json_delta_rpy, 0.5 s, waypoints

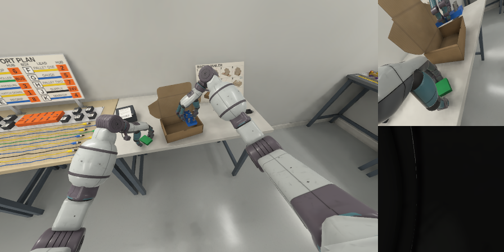R 749 -79 986, 0 0 -100, -23 97 0, 50, tips 20 22 153, 30 92 154, 6 93 155. L 695 197 870, 0 -1 -100, -75 66 -1, 58, tips 21 -18 153, 30 -97 155, 5 -97 155. Base. Head -7 45. Camera 177 -10 1482, 70 -9 -71, -12 -99 0

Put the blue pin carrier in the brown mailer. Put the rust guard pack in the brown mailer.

{"right": {"position": {"x": 0.3, "y": 0.0, "z": 0.3}, "rotation": {"roll": 0.0, "pitch": -0.3, "yaw": -0.5}, "grip": 0.30, "thumb": {"thumb_x": 2.1, "thumb_y": 24.3, "thumb_z": -4.8}, "index": {"index_x": -0.4, "index_y": -15.5, "index_z": -3.0}, "middle": {"middle_x": -0.5, "middle_y": -9.1, "middle_z": -2.3}}, "left": {"position": {"x": -0.1, "y": 0.0, "z": -0.1}, "rotation": {"roll": 0.0, "pitch": -0.1, "yaw": 0.1}, "grip": 0.22, "thumb": {"thumb_x": 0.0, "thumb_y": -12.5, "thumb_z": -0.2}, "index": {"index_x": 0.0, "index_y": 13.6, "index_z": -0.3}, "middle": {"middle_x": 0.0, "middle_y": 12.1, "middle_z": -0.2}}, "head": {"pan": 0.7, "tilt": -0.5}}
